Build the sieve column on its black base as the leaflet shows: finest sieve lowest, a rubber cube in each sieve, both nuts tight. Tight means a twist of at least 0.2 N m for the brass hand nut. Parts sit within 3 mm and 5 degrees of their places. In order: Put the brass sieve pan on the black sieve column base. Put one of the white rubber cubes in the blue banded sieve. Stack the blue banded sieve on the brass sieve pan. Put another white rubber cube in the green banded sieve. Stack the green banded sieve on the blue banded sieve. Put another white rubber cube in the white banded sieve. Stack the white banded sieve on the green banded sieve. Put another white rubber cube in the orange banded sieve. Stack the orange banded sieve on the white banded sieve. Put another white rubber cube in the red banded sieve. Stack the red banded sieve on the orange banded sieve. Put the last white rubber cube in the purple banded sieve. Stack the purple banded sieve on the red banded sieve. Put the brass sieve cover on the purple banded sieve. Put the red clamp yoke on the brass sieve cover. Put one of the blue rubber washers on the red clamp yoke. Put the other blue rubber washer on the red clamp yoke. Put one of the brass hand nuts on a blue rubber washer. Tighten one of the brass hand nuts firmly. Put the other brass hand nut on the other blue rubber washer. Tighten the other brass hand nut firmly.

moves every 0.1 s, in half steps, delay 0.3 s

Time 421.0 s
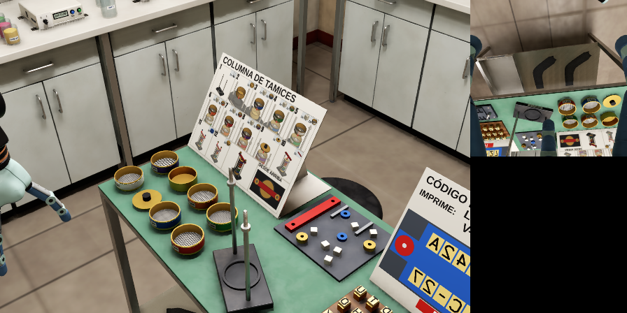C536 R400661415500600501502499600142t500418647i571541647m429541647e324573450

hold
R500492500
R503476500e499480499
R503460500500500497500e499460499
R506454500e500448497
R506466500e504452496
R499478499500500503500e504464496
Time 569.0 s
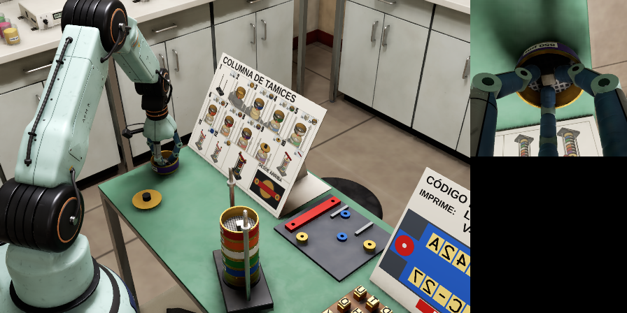C536 R442726551500600500515500599019t500481647i515508647m484508647e429599492

R500474500t500495500i505504500m497503500
R500484500t500483500i514509500m486509500
Rt500473500i524514500m476514500
R500500500t500474500i523514500m477513500
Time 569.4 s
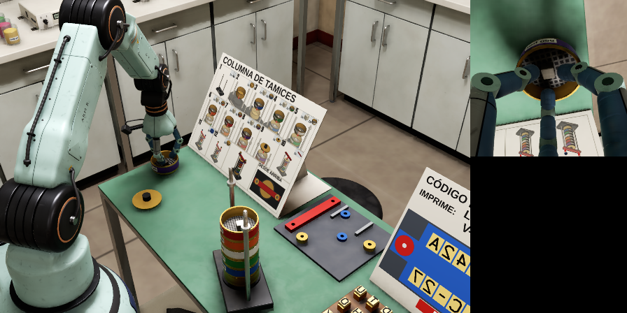C536 R442721552500600500515500599026t500480647i518510647m481510647e429596490

Rm485509499
hold
hold
hold
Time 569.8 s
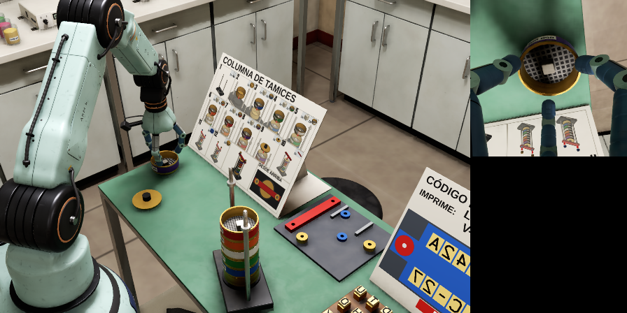C536 R442720552500600500515500599074t500454647i539522647m461522647e428596490

hold
hold
R500504500500490500500
R500510500499480499500
R501514501499472499500
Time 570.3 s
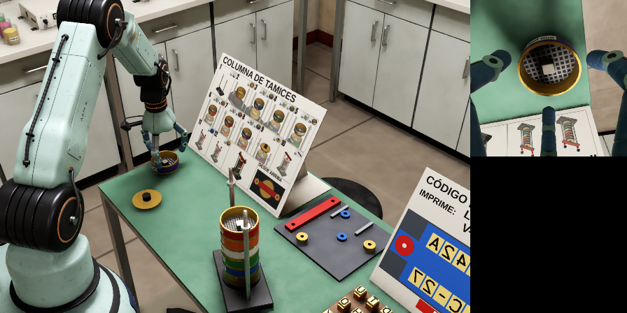C536 R442720551500600500515500599089t500448647i545527647m454527647e428596490

R500518503500470500500
R500524503500480500500
R500528500500490500500
R500520500
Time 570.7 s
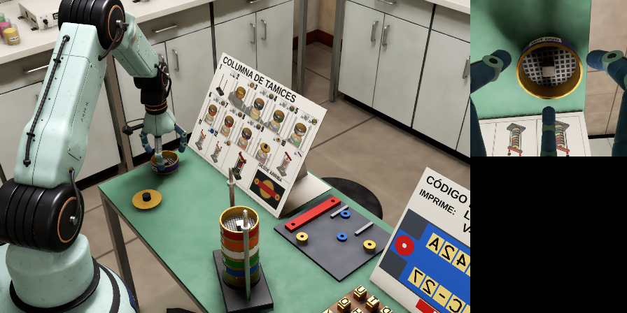C536 R442723552500600500496500600089t500448647i545527647m454527647e429598491

hold
hold
Rt500505500i495497500m505497500
Rt500511500i490494500m510494500
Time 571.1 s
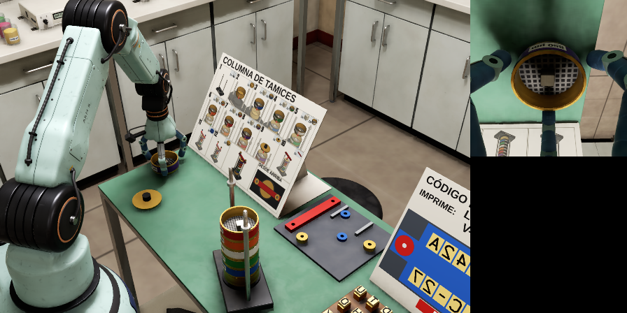C536 R442727552500600500492500600089t500448647i545527647m454527647e429600493

Rt500511499i490494500m510494500
Rt500501499i499499500m502499500
Rt500505499i493496499m507496499
Rt500510498i486492497m513492497
Rt500514498i482490496m517490496
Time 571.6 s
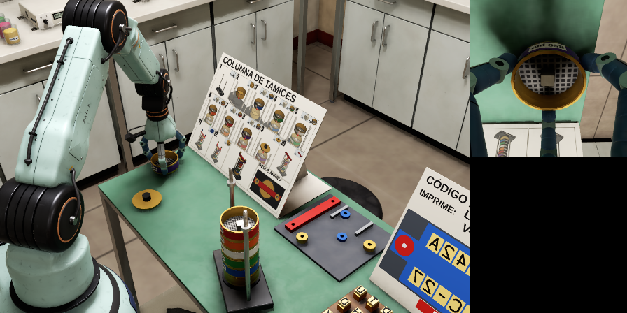C536 R442727552500600500492500600076t500454647i540523647m460523647e429600493

Ri483490496
R500494500
R500470500
R500446494
R507432468500502500500
R515434441500506500500
